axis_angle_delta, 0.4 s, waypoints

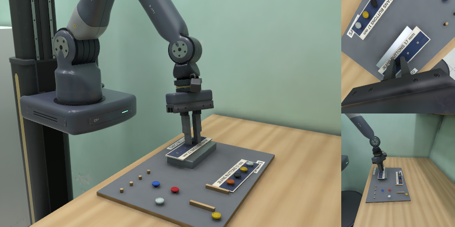R 501 1 47, 20 -9 -97, -45 -89 -1, 15. Camera 934 -668 355, -58 76 -29, 80 61 2

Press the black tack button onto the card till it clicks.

position: 0.0 0.0 0.1; rotation: -0.08 0.99 0.06 0.2; gripper: 2.6
